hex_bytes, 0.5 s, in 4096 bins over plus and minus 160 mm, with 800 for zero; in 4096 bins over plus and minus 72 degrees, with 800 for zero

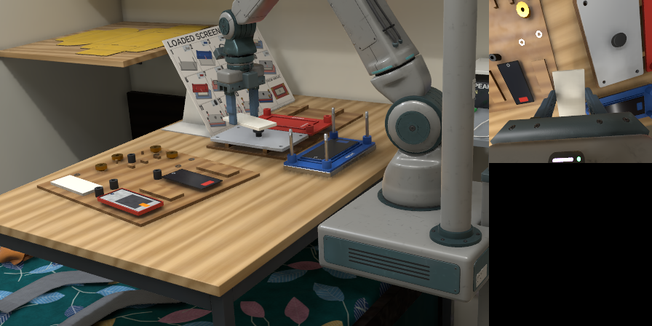R -37 495 1773, -1 100 0, 77 0 64, 55. Base. Camera 1461, -2 33 94, 100 7 0

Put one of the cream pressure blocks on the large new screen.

475DC47B48007F4D3C96E800800800
